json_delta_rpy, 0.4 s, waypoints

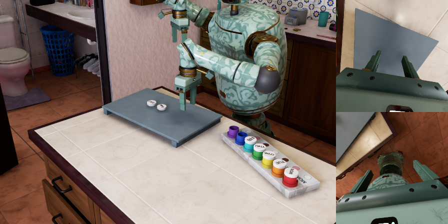R 354 -97 225, 0 0 -100, 0 -100 0, 110. L 477 308 104, -1 0 -100, 84 55 0, 56. Base. Camera 974 1478 701, -30 -84 -44, -94 34 -1

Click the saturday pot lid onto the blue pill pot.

{"right": {"position": {"x": 0.0, "y": 0.0, "z": -0.2}, "rotation": {"roll": 0.1, "pitch": 0.0, "yaw": 0.0}}, "left": {"position": {"x": 71.6, "y": -148.9, "z": -17.2}, "rotation": {"roll": -0.3, "pitch": -0.2, "yaw": 0.0}}, "base": {"forward": -0.1, "left": 0.2, "turn_left": 0.0}}
